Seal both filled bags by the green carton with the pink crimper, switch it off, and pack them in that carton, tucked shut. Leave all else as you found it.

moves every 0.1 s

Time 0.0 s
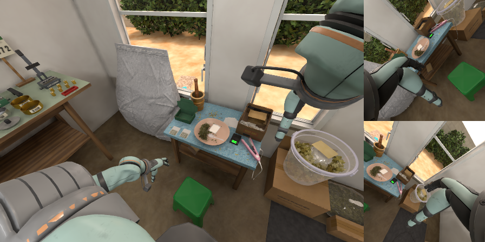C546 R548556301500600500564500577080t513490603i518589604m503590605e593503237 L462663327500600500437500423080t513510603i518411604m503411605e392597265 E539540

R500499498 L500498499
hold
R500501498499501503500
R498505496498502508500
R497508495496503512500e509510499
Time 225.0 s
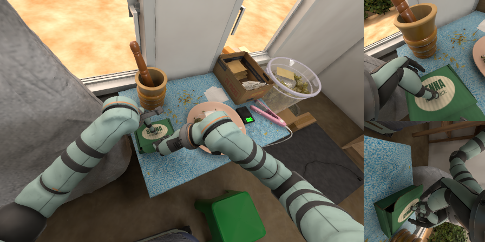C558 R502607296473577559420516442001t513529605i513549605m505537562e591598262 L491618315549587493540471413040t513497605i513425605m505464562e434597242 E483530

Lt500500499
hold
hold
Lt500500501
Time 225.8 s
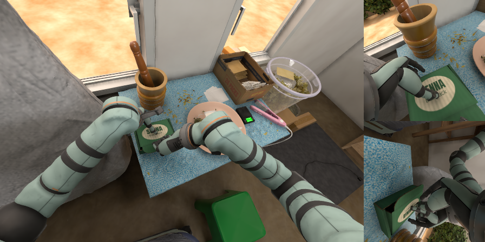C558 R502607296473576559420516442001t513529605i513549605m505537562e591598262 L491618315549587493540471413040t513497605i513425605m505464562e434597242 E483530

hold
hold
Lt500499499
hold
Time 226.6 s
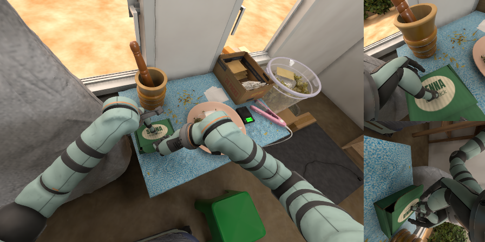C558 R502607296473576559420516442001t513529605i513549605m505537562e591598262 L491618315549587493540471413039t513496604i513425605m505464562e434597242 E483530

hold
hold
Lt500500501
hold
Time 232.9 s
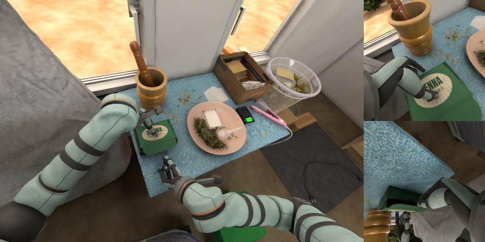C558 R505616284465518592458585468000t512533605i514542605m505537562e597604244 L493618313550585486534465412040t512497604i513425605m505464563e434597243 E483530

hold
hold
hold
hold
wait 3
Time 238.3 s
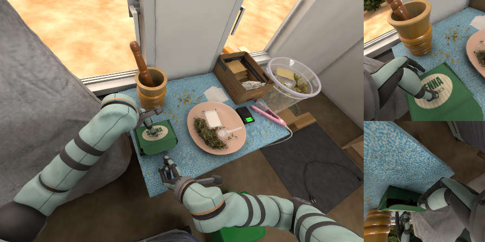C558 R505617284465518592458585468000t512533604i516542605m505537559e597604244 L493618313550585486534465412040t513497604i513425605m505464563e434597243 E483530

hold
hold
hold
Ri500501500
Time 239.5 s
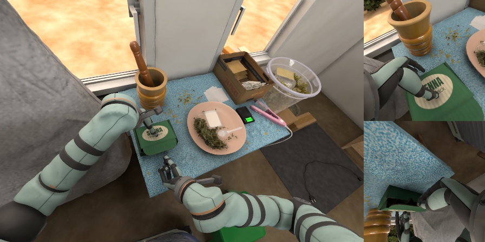C558 R505617284465518592458585468000t512533604i516542605m505537559e597604244 L493618313550585485534465412040t513497605i513425605m505464563e434597243 E483530

R499495504501499500500
R498493508501498500500
R496495511 Lt499500499
R495498512 L500498499499500500500
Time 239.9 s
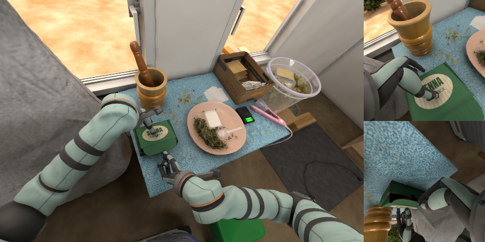C558 R504615288463517591459585468000t512533604i516541605m505537559e597603248 L493618313550585485534465413040t513497605i513425605m505464563e434597243 E483530

R496500511 L500497500495499498500
R497501508 L499496502491497496500t500499500i500501500
R496502508t501505499i500500499m500500499 L499496503487498495500t500500501i500502500
R496503508t501506499 L499496503486499494500
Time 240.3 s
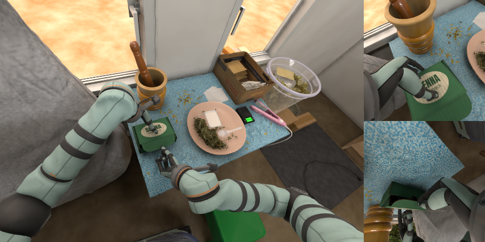C558 R502616292463517591459585468000t511534604i516540604m505537559e595603251 L492617314556579474533450420042t512496605i513420605m505464563e436594246 E483530

R496503509 L499497501489500495500i500506501
R496502510t501506499i499500499 L500497500493500497500i499508501
R496501509t501506499 L500498499496500498500i499509501
R496501509t502502500i499503501 Li500508501
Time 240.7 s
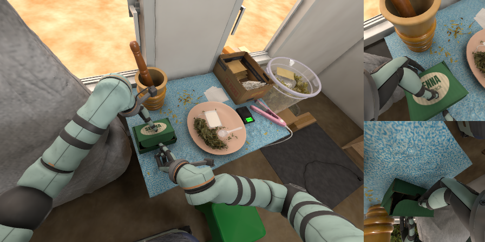C558 R501618295463517591459585468000t510535604i515539604m505537559e594602253 L492616315559574467531441425041t512497605i512423605m505464563e437591249 E483530

R497500505t502501500m500500501 Li500507501
Rt503501500m500500502 Lt500501499i500506500
Rt503503499i500499499 Lt501500500i500504500m500500499
R500499500t503505499i500497499 Lm500500498
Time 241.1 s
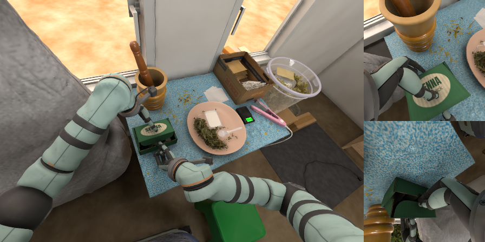C558 R500618296463517591459585468000t509535605i515542605m505537560e594602254 L492616314559573467531441425039t513497605i512426605m505464562e437591249 E483530

Rt503504499 Lt500499500i500499500m500499500
Rt504503500i499500500 Lm500500501
Ri500499500m500500501 Li501499500
Rt503503499
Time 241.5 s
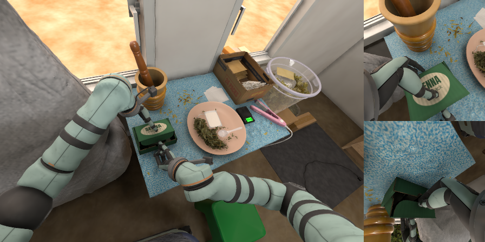C558 R500618296463517591459585468000t510535605i514543605m505537561e594602254 L492616314559573467531441425040t513496605i513423605m505463562e437591249 E483530

hold
Rt503503499 Li500502500
Rt503504499i501497499m500500499
Li500503500
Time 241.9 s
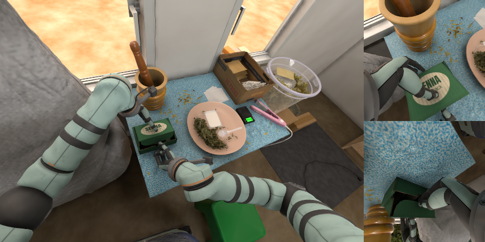C558 R500618296463517591459585468000t510535604i515542605m505537561e594602254 L492616314559573467531441425040t513496605i513423605m505464563e437591249 E483530

Rm500500498
Rm500500498 Li500504501
Rt503504499
Rm500500499
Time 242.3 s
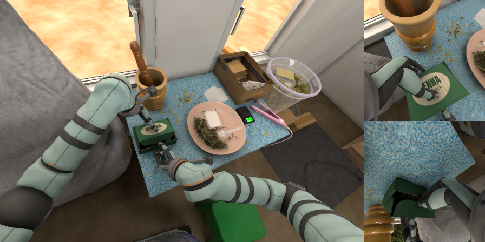C558 R500618296463517591459585468000t510535604i515542605m505537559e594602254 L492616314559573467531441425040t513496605i513424606m505464563e437591249 E483530

Rt503503499i501498499 Li500504500
hold
hold
hold
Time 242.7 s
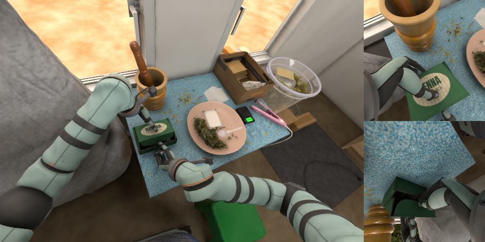C558 R500618296463517591459585468000t510536604i516543605m505537559e594602254 L492616314559573467531441425039t513496605i513425605m505464563e437591249 E483530

Rt502502499
Li499503500
hold
hold
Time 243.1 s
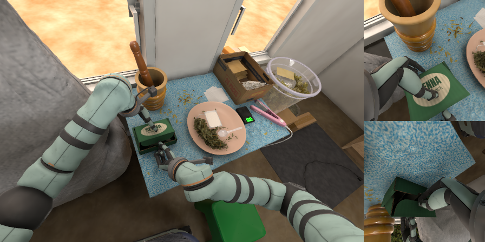C558 R500618296463517591459585468000t510536604i516543605m505537559e594602254 L492616314559573467531441425039t513496605i512425605m505464563e437591249 E483530

Ri500498499 Li500503500
hold
hold
Rt502502499
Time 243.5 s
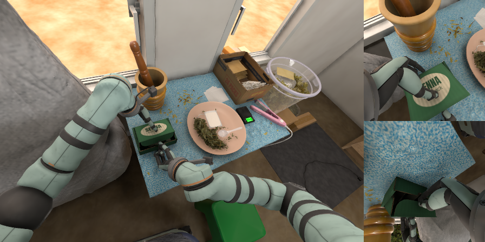C558 R500618296463517591459585468000t510536604i516543605m505537559e594602254 L492616314559573467531441425039t513496605i512425605m505464563e437591249 E483530

Ri500499500
hold
Li501503501
hold
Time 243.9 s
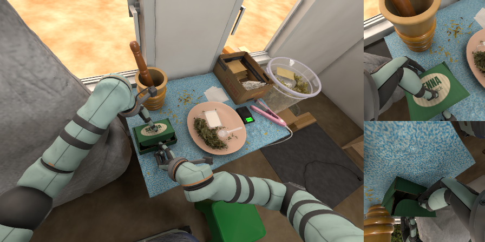C558 R500618296463517591459585468000t510536603i516543605m505537559e594602254 L492616314559573467531441425039t513496605i513425605m505464563e437591249 E483530

Ri500498499 L500498497504500502500
R500500499 L501499496509500504500t500501500i500501500
R500500498 L502500495512501505500t500498500i500503500m500500499
R500499498 L502502495513501506500i500502500m500500498
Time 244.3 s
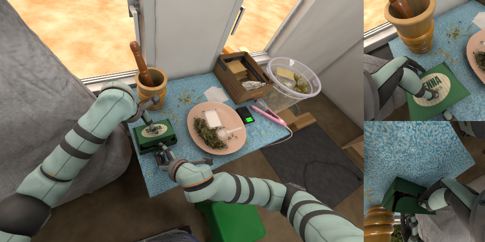C558 R500619296463517591459585468000t510536603i516543605m505537559e594602253 L493617314555580475533452419038t513496605i513426606m505464562e436594246 E483530

R500499497 L501502495513500506500t500497500m500500497
R501499496 L501503495513500505500
R502498494 L501503496513500505500m500500498
R504497490t502503500i500497499 L501503496512500505500
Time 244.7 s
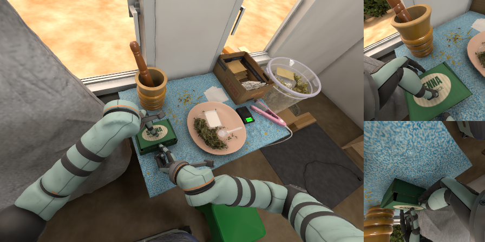C558 R501619294463517591459585468000t510536603i516543605m505537559e594602252 L493618313548588494537474411037t514495605i513426606m505463559e434598241 E483530

R506494484 L501503496511500505500
R509492477i499497499 L501502497511500504500t499499500i500501500
R507493481 L500502498509500503500
R503496492t503504499i500496499 L500502498507500503500m500500501
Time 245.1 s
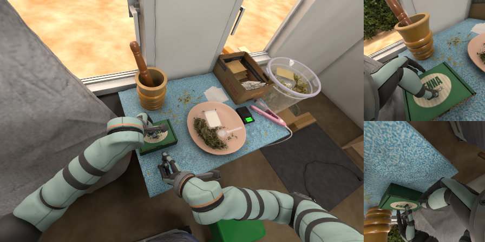C558 R504616287463517591459585468000t510536604i515543605m505537559e597603247 L493620312543590507538489408037t514495605i513427606m505463559e432600238 E483530

R500498498i500496499 L500501498505500502500t499500500i500499500
Lm500500502
hold
Lt499501500
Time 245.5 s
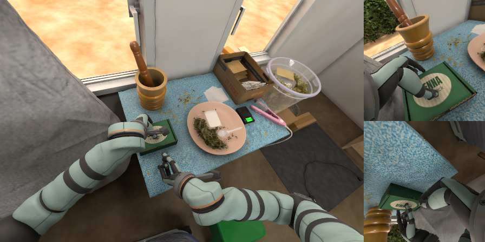C558 R504616286463517591459585468000t510536604i514543605m505537559e597603247 L493620312542590510538493408037t514495605i513426606m505463561e432601237 E483530

Ri501497499
Rt503504499
Lt499502500i500499500m500500502
Rt502503499
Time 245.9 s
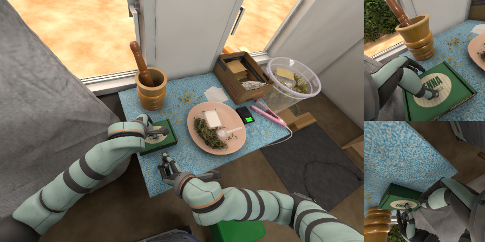C558 R504616286463517591459585468000t510536604i515543605m505537559e597603247 L493620312542590510538493408038t514495605i513426606m505464561e432601237 E483530

Lm500500501
Lt498502500
hold
Ri500498499
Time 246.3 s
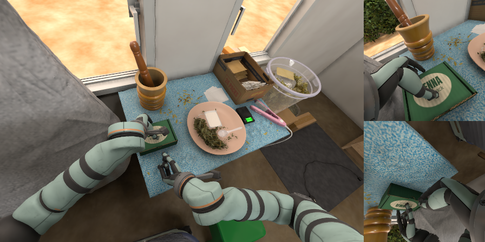C558 R504616286463517591459585468000t510536604i515543605m505537559e597603247 L493620312542590510538493408040t513497605i513425606m505464562e432601237 E483530

Rt502503499
Lt498501499
hold
hold
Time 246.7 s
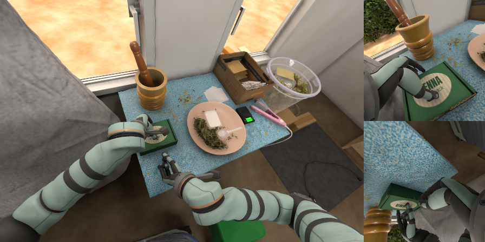C558 R504616286463517591459585468000t510536604i515543605m505537559e597603247 L493620312542590510538493408040t513497604i513425606m505464562e432601237 E483530

Rt502502499
hold
hold
hold
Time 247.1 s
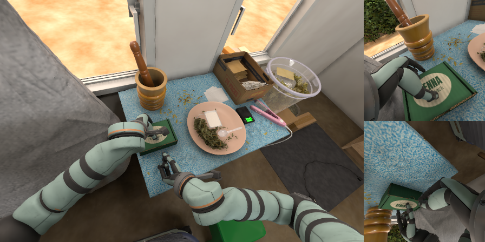C558 R504616286463517591459585468000t510535603i515543605m505537559e597603247 L493620312542590510538493408041t512498604i513425606m505464562e432601237 E483530

Lt499499501
hold
hold
hold
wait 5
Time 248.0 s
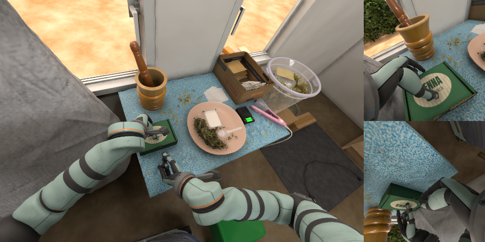C558 R504616286463517591459585468000t510535603i515543605m505537559e597603247 L493620312542590510538492408040t512497605i513425606m505464562e432601237 E483530

Ri501499500 Lt500499499
hold
Lt500498499
Ri500498499
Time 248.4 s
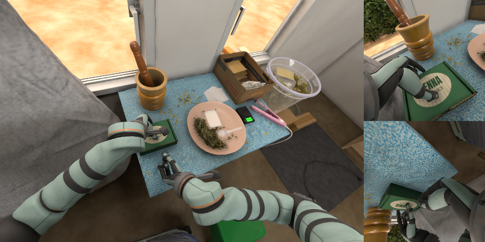C558 R504616286463517591459585468000t510535603i516543606m505537559e597603247 L493620312542590510538492408040t512497604i513425606m505464562e432601237 E483530

Lt500498500
hold
hold
hold
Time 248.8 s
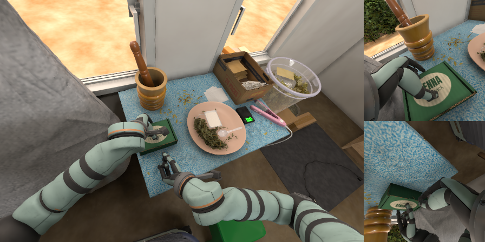C558 R504616286463517591459585468000t510535603i516543605m505537559e597603247 L493620312542590510538493408039t513496604i513425606m505464562e432601237 E483530

Lt500498501
hold
hold
L500499500t500499500
hold
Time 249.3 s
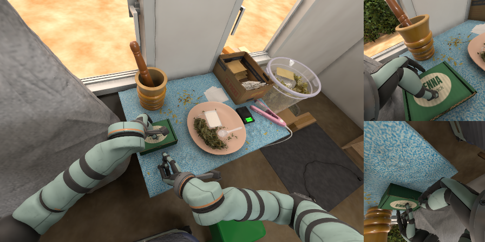C558 R504616286463517591459585468000t510535603i516543605m505537559e597603247 L493620312542590510538492408039t513496604i513425606m505464562e432601237 E483530

hold
hold
hold
Lt500499500
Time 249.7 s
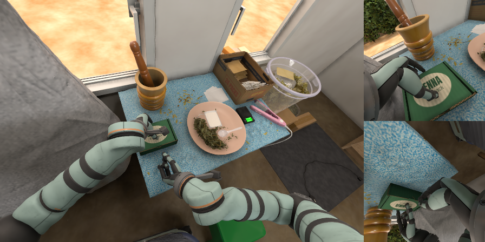C558 R504616286463517591459585468000t510535603i516543605m505537559e597603247 L493620312542590510538492408039t513496604i513425606m505464562e432601237 E483530

hold
hold
hold
hold
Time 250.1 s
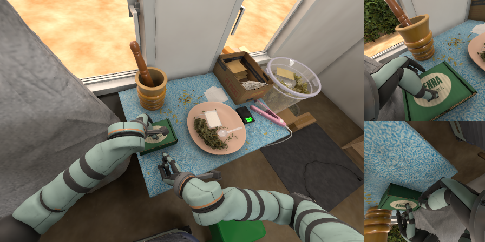C558 R504616286463517591459585468000t510535603i516543605m505537559e597603247 L493620312542590510538492408039t513496604i513425606m505463562e432601237 E483530

hold
hold
Lt500498500
hold
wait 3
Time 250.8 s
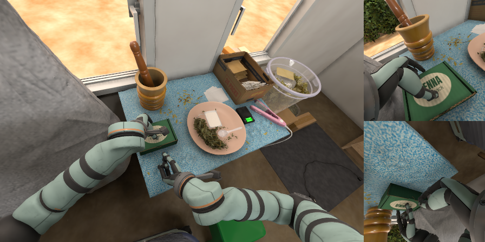C558 R504616286463517591459585468000t510535603i516543605m505537559e597603247 L493620312542590510538492408039t513496604i513425606m505464562e432601237 E483530

hold
hold
hold
Lt500498500
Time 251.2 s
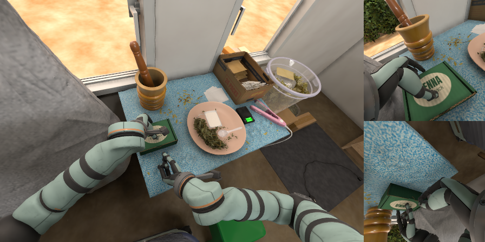C558 R504616286463517591459585468000t510535603i516543605m505537559e597603247 L493620312542590510538492408039t513496604i513425606m505464562e432601237 E483530

hold
hold
hold
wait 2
Lt501498500
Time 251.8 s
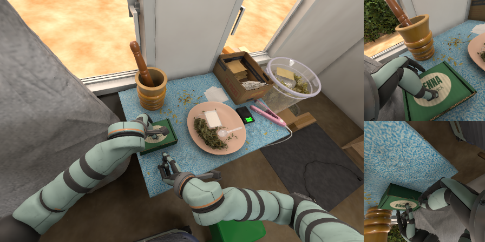C558 R504616286463517591459585468000t510535603i516543605m505537559e597603247 L493620312542590510538492408039t513496604i513425606m505464562e432601237 E483530

hold
hold
L499484501495500498500t501500501i500498500
L497469502491500497500t500507500i500492499e505489516
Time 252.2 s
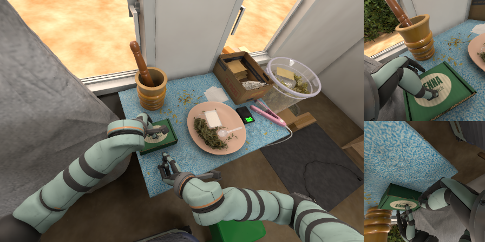C558 R504616286463517591459585468000t510535603i516543605m505537559e597603247 L493618312543590507538489408038t514495604i513425606m505464562e433600238 E483530

L493461495494500498500t499513500i500488499e501490513
L486459485498500499500t499513499i500489498e497496504
L479462476t499509499e492501496
Ri500498499 L474466471e488502492
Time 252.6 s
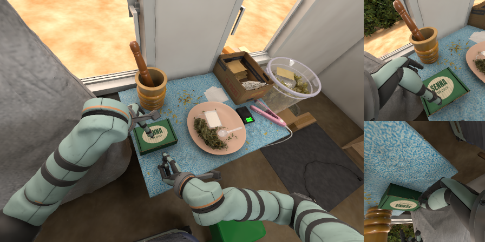C558 R504616286463517591459585468000t510535603i516543605m505537559e597603247 L487601307545589502537483409058t513509604i513412604m505464562e431598240 E483530

L471469469e486502492
L471470469e481498495
L471470469e462484501
L473471471e445468505
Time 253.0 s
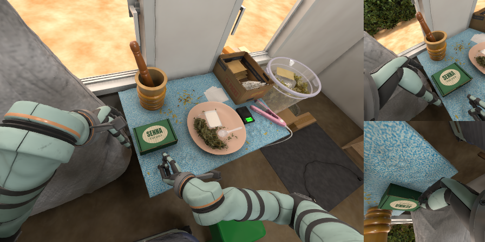C558 R504616286463517591459585468000t510535603i516543605m505537559e597603247 L476590295545589502537484409060t513510603i513411604m505464562e420596238 E483530

L483482481e461473503
hold
L500498498
hold
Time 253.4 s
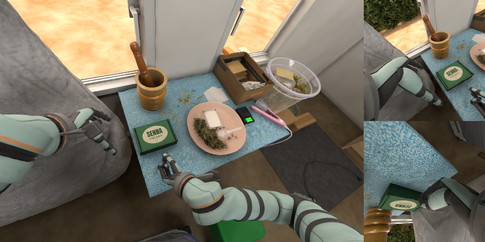C558 R504617287463517591459585468000t510535603i516543605m505537559e597603247 L470584289545589502537483409060t513510603i513411604m505464562e410589239 E483530

hold
hold
hold
hold
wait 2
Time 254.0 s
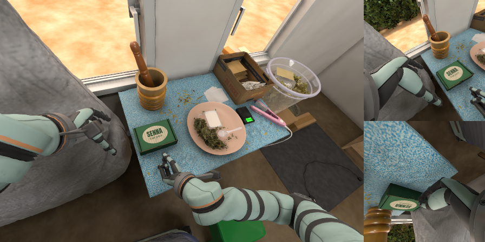C558 R504617287463517591459585468000t510535603i516543605m505537559e597603247 L470584289545590502537483409060t513510603i513411604m505464562e410589239 E483530

hold
hold
hold
hold
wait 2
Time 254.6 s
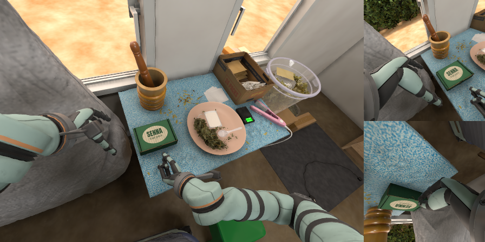C558 R504617287463517591459585468000t510535603i516543605m505537559e597603247 L470584289545590502537483409060t513510603i513411604m505464562e410589239 E483530

hold
hold
hold
hold
hold
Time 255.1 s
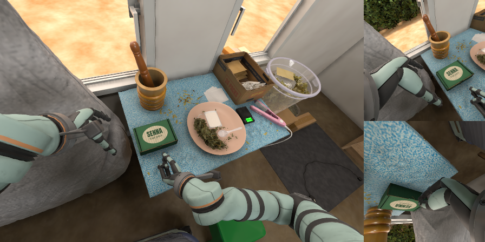C558 R504617287463517591459585468000t510535603i516543605m505537559e597603247 L470584289545590502537483409060t513510603i513411604m505464562e410589239 E483530

hold
hold
hold
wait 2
Ri500498500
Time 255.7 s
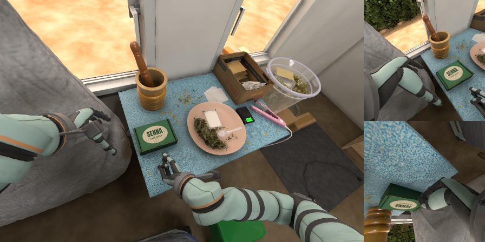C558 R504617287463517591459585468000t510535603i516543605m505537559e597603247 L470584289545590502537483409060t513510603i513411604m505464562e410589239 E483530

hold
hold
hold
hold
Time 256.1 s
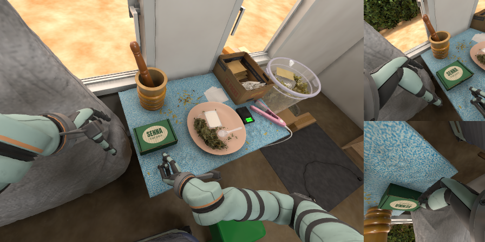C558 R504617287463517591459585468000t510535603i516543606m505537559e597603247 L470584289545590502537483409060t513510603i513411604m505464562e410589239 E483530

hold
hold
hold
hold
hold
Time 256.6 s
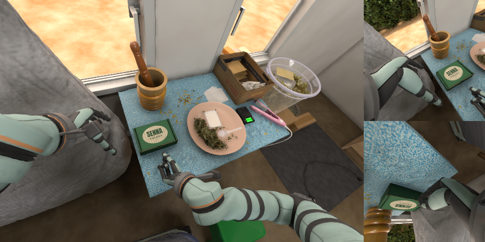C558 R504617287463517591459585468000t510535603i516543606m505537559e597603247 L470584289545590502537483409060t513510603i513411604m505464562e410589239 E483530

hold
hold
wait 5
Rt502503499
hold
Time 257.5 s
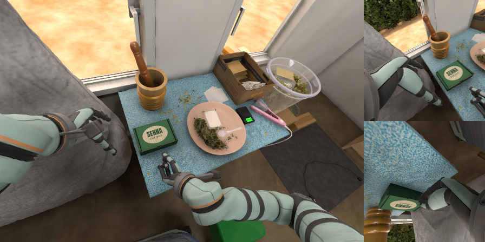C558 R504617287463517591459585468000t510536603i516543606m505537559e597603247 L470584289545590502537483409060t513510603i513411604m505464562e410589239 E483530

hold
hold
hold
hold
hold
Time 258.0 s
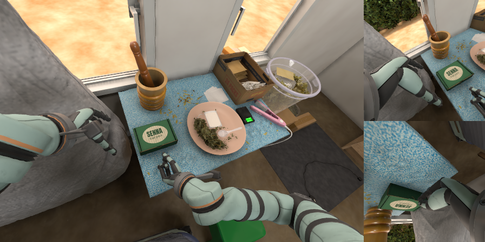C558 R504617287463517591459585468000t510536603i516543606m505537559e597603247 L470584289545590502537483409060t513510603i513411604m505464562e410589239 E483530

hold
hold
hold
hold
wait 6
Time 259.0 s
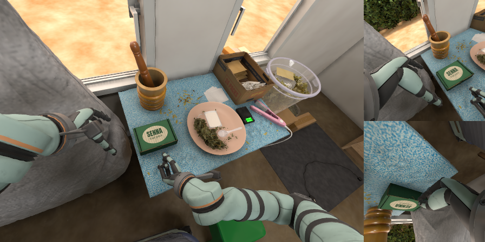C558 R504617287463517591459585468000t510536603i516543606m505537559e597603247 L470584289545590502537483409060t513510603i513411604m505464562e410589239 E483530

hold
hold
hold
hold
hold
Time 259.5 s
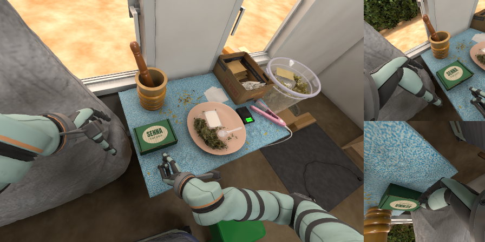C558 R504617287463517591459585468000t510536603i516543606m505537559e597603247 L470584289545590502537483409060t513510603i513411604m505464562e410589239 E483530

hold
hold
hold
hold
hold
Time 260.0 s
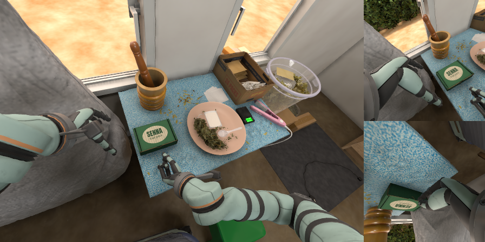C558 R504617287463517591459585468000t510536603i516543606m505537559e597603247 L470584289545590502537483409060t513510603i513411604m505464562e410589239 E483530

Rt502502499
hold
hold
hold
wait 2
